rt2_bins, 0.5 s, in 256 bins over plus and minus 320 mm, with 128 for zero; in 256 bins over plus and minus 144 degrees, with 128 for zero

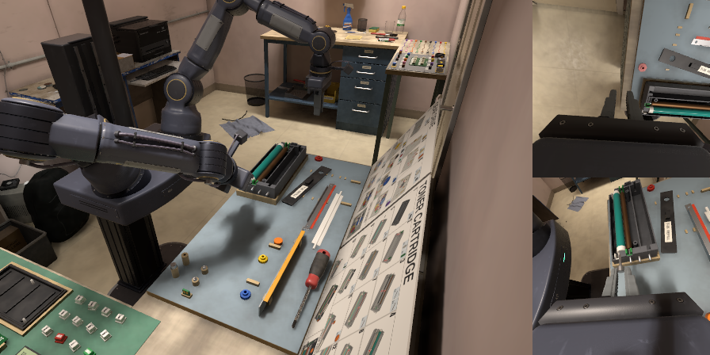R 414 -66 111, -13 71 -70, 98 -2 -20, 11. L 500 343 167, 1 -1 -100, 1 -100 1, 18. Base. Camera 818 -738 636, -36 75 -55, 91 42 -2

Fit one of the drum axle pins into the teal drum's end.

0 128 129 124 129 127 128 255 128 128 128 128 128 128 214 128 128 128
